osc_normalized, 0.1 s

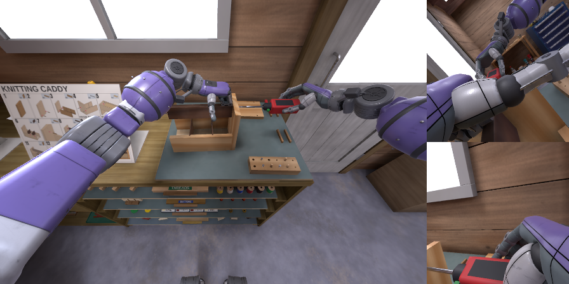R 611 -261 195, 15 73 -66, 97 3 26, 36, tips 14 20 124, 21 71 125, 4 71 125, -13 72 122. L 614 -55 168, 8 -42 -90, -1 91 -42, 11, tips 123 -19 42, 23 -46 60, 7 -42 62, -10 -38 59. Base. Head 0 49. Camera 159 0 500, 66 0 -75, 0 -100 0

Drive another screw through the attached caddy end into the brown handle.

[0.000, 0.000, 0.000, 0.000, 0.000, 0.000, 0.56, 0.000, 0.000, 0.000, 0.000, 0.000, 0.000, 0.000, 0.000, 0.000, 0.000, 0.000, 0.000, 0.000, 0.000, 0.000, 0.000, 0.000, 0.000, 0.78, 0.000, 0.000, 0.000, 0.000, 0.000, 0.000, -0.006, 0.013, 0.009, 0.000, 0.000, 0.000, 0.000, 0.000, 0.000, 0.000, 0.000]
